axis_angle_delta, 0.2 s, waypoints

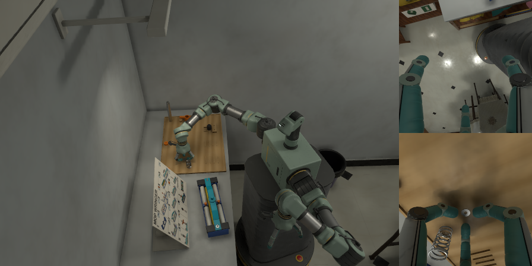R 482 -444 18, 0 0 -100, -94 -35 0, 30, tips 0 -23 132, 20 11 132, -20 12 132. L 253 359 329, 0 0 -100, 0 -100 0, 142, tips 0 82 147, 71 -41 147, -71 -41 147. Base. Camera 718 919 1624, -18 -68 -71, -95 30 -6

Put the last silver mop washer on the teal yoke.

right position: -0.1 0.0 -1.4; rotation: 0.14 -0.97 -0.22 0.1; thumb: 0.0 0.0 0.0; index: 0.0 0.0 0.0; middle: 0.0 0.0 0.0
base: 0.0 0.0 0.0
